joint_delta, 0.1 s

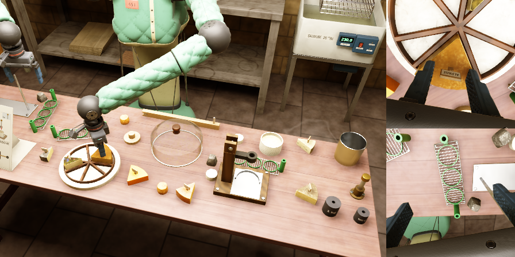R joints -29 123 18 124 107 -62 43, 607 -414 224, 0 0 -100, 0 -100 0, 110. L joints 96 14 -112 83 -82 70 7, 834 -78 76, 0 0 -100, -86 -50 0, 44. Torso joints 576. Base. Camera 1754 325 1093, -72 -4 -69, -6 100 1

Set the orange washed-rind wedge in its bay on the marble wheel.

L503501502502502503500500 B500500500
